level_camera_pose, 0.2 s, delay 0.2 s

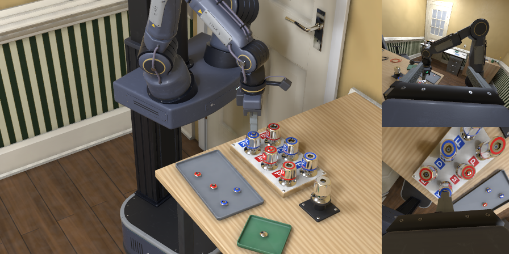R 158 1043 1429, 6 100 -1, -15 0 -99, 0. L 223 755 1709, -61 7 -79, -79 -13 60, 110. Camera 1145, -1 59 81, 100 2 0
R540761607506600499485500401000 L556689677439507421421487560110

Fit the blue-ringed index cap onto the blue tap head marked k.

R534751608528596496485500401059
